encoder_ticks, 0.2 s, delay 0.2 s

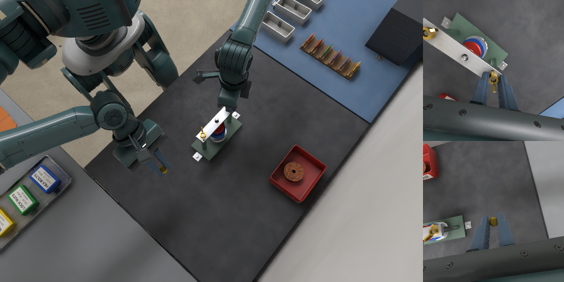R joints 105 57 -111 129 -118 71 79, 448 -210 160, 49 -1 -87, -1 -100 0, 15. L joints 91 22 -96 94 -89 84 -84, 457 48 127, 0 -1 -100, -41 91 -1, 18. Torso joints 434. Base. Camera 677 -271 864, -24 26 -94, 76 65 -2
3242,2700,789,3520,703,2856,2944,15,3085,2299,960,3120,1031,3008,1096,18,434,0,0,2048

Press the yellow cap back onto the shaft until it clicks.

3243,2678,798,3518,711,2867,2961,8,3098,2301,969,3122,1044,3021,1099,34,434,0,0,2048
